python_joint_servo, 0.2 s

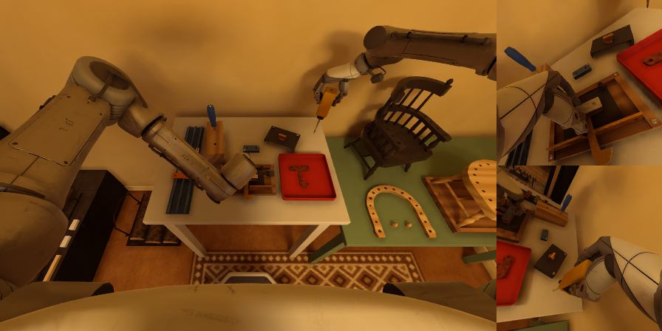R joints 81 63 -87 81 122 -45 -44, 739 -291 222, 3 -2 -100, 43 90 0, 36, tips 14 23 134, 24 75 135, 6 75 135, -11 75 131. L joints 82 28 -120 117 25 -75 141, 527 8 45, 1 -4 -100, -99 -11 0, 8, tips 17 -34 123, 18 -67 124, 7 -49 68, -11 -47 60. Torso joints 844. Base. Head 0 55. Camera 130 -2 681, 57 0 -82, 0 -100 0
right.servo_j([1.416, 1.095, -1.519, 1.412, 2.137, -0.780, -0.774])
right.gripper.move(0.036)
right.move_thumb(0.014, 0.023, 0.134)
right.move_index(0.024, 0.075, 0.135)
right.move_middle(0.006, 0.075, 0.135)
right.move_ring(-0.011, 0.075, 0.131)
left.servo_j([1.423, 0.486, -2.101, 2.046, 0.437, -1.313, 2.461])
left.gripper.move(0.008)
left.move_thumb(0.017, -0.034, 0.123)
left.move_index(0.018, -0.067, 0.124)
left.move_middle(0.007, -0.049, 0.068)
left.move_ring(-0.011, -0.047, 0.060)
torso.move(0.844)
base.move(0.000, 0.000, 0.000)
head.move(0.000, 0.959)

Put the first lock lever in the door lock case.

right.servo_j([1.420, 1.097, -1.520, 1.416, 2.136, -0.780, -0.771])
right.gripper.move(0.021)
right.move_thumb(0.016, 0.062, 0.120)
right.move_index(0.022, 0.052, 0.128)
right.move_middle(0.006, 0.062, 0.130)
right.move_ring(-0.011, 0.070, 0.130)
left.servo_j([1.426, 0.484, -2.104, 2.046, 0.437, -1.312, 2.465])
left.gripper.move(0.000)
left.move_thumb(0.018, -0.046, 0.118)
left.move_index(0.020, -0.054, 0.118)
left.move_middle(0.007, -0.049, 0.067)
left.move_ring(-0.011, -0.047, 0.061)
